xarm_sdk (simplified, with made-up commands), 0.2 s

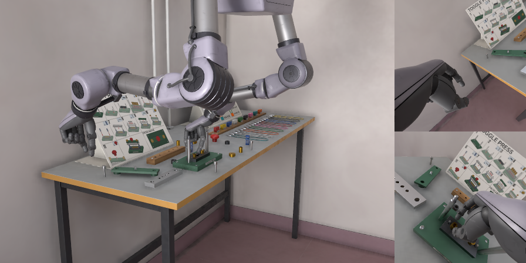R 312 -221 61, 0 8 -100, 99 17 1, 10, tips 15 29 124, 22 62 126, 5 45 63, -12 43 56, -28 40 51. L 354 300 181, -4 -14 -99, -97 26 0, 15, tips 15 -25 124, 22 -67 126, 5 -44 74, -11 -40 66, -27 -38 59. Base. Camera -474 1121 496, 49 -84 -23, -87 -50 0
right.set_servo_cartesian([312.2, -220.8, 61.2, 179.3, -4.6, 99.6])
right.set_gripper_position(85)
right.move_thumb(14.5, 28.5, 124.4)
right.move_index(21.8, 61.8, 125.9)
right.move_middle(5.0, 44.5, 63.0)
right.move_ring(-11.8, 42.9, 55.8)
right.move_little(-27.7, 39.9, 50.8)
left.set_servo_cartesian([353.7, 300.5, 181.1, -179.9, -8.1, -104.8])
left.set_gripper_position(134)
left.move_thumb(15.2, -25.4, 124.1)
left.move_index(22.3, -67.3, 125.8)
left.move_middle(5.0, -43.7, 74.3)
left.move_ring(-11.3, -39.6, 65.8)
left.move_little(-27.1, -37.7, 59.0)
base.move(0.0, 0.0, 0.0)

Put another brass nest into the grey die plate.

right.set_servo_cartesian([293.0, -221.2, 72.6, 179.4, -4.7, 99.6])
right.set_gripper_position(141)
right.move_thumb(15.5, 24.8, 124.4)
right.move_index(22.5, 67.4, 126.0)
right.move_middle(5.0, 43.9, 69.3)
right.move_ring(-11.7, 40.2, 63.1)
right.move_little(-27.7, 38.9, 54.7)
left.set_servo_cartesian([353.6, 300.5, 181.1, -179.9, -8.1, -104.8])
left.move_thumb(15.3, -25.7, 124.2)
left.move_index(22.7, -67.4, 125.8)
left.move_middle(5.0, -43.7, 74.4)
left.move_ring(-11.4, -39.6, 65.9)
left.move_little(-27.1, -37.7, 59.1)
base.move(-0.1, -0.3, 0.0)
